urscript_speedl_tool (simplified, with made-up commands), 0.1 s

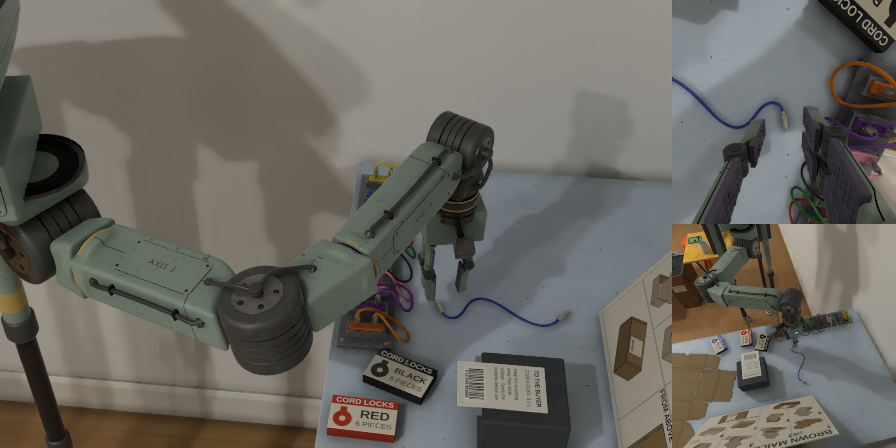R 162 944 1003, 0 100 0, -99 0 -13, 36. Base. Camera 1015, 0 64 77, 100 0 0

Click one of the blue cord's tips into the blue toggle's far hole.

speedl(in_tool([-0.005, -0.003, 0.012, -0.03, 0.00, -0.08]), a=5)
rq_move(217)
set_base([0.000, 0.000, 0.00])
